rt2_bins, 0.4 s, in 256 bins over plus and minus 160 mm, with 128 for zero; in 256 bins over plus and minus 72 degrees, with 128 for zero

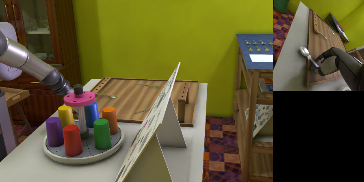R 364 7 819, -3 2 -100, 60 80 0, 9, tips 13 24 104, 13 55 106, 6 36 62, -8 34 56. Base. Camera 897 -1037 1336, -23 90 -37, 97 23 -4

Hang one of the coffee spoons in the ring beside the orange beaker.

0 128 128 128 128 128 128 246 128 131 128 128 123 129 128 128 128 128 128 128 128 128 128
